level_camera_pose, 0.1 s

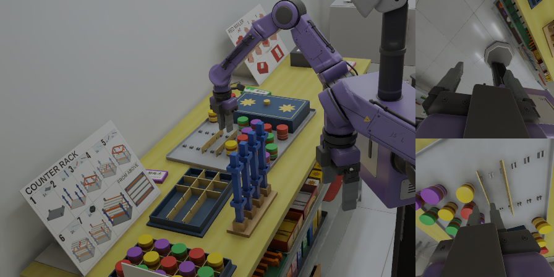R -32 942 1733, 0 100 -1, -76 1 65, 25. L 211 688 935, 0 100 0, -21 0 98, 94. Base. Camera 1035, -5 49 87, 99 11 0
R492735683500600499424501565025 L553672484500600500479500598094 B500500500

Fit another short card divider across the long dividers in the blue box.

R495737692500600501415500552025
